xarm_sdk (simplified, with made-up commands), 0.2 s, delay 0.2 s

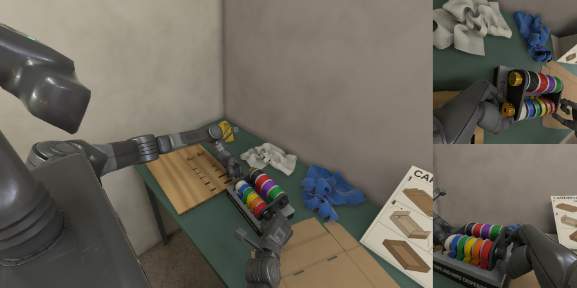R 483 32 78, 45 65 -62, 86 -12 50, 15, tips 15 26 124, 15 67 125, 7 44 71, -10 40 63, -21 39 56. L 516 230 75, -48 -80 -36, -70 10 71, 15, tips 15 -25 125, 16 -67 125, 6 -44 71, -10 -41 63, -21 -39 57. Base. Camera 71 -235 741, 48 64 -60, 79 -61 -3
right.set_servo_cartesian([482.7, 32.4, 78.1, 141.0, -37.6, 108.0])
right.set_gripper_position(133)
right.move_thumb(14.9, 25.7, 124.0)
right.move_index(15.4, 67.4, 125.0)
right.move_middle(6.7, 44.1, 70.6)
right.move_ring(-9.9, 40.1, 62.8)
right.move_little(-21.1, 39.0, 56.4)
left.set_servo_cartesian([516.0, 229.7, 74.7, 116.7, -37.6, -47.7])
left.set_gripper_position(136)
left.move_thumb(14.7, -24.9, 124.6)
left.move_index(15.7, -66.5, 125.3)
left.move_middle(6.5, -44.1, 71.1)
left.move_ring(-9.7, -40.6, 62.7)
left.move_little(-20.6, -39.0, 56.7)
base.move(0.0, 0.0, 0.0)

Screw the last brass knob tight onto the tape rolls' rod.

right.set_servo_cartesian([486.0, 31.9, 78.4, 174.3, -44.7, 85.5])
right.set_gripper_position(0)
right.move_thumb(16.1, 42.2, 119.1)
right.move_index(17.6, 50.8, 120.2)
right.move_middle(6.7, 44.1, 66.6)
right.move_ring(-9.8, 40.1, 58.6)
right.move_little(-20.8, 39.3, 53.4)
left.set_servo_cartesian([514.9, 229.7, 76.0, 145.0, -54.9, -68.7])
left.set_gripper_position(3)
left.move_thumb(16.7, -44.2, 119.4)
left.move_index(18.0, -49.8, 120.4)
left.move_middle(6.5, -44.2, 66.0)
left.move_ring(-9.6, -40.7, 57.9)
left.move_little(-20.6, -39.7, 52.9)
